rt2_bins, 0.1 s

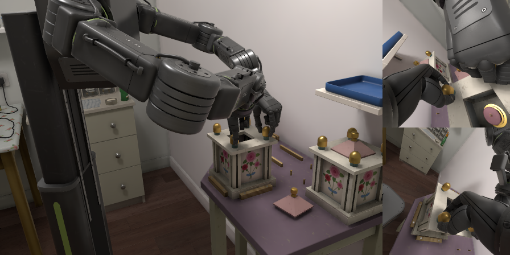R 394 -41 178, 0 -2 -100, -11 99 -2, 11, tips 12 24 105, 13 58 106, 6 36 61, -8 33 54, -18 33 49. L 484 8 178, -2 2 -100, -67 74 2, 11, tips 13 -24 104, 13 -58 106, 6 -37 61, -8 -33 55, -18 -33 49. Base. Camera 352 -877 555, -8 92 -37, 100 6 -6

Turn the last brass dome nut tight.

0 128 128 128 128 128 97 255 129 132 127 129 124 127 128 128 128 128 128 128 128 128 128 128 128 128 127 128 97 255 128 122 126 128 134 126 128 128 126 128 127 127 128 128 127 128 128 128
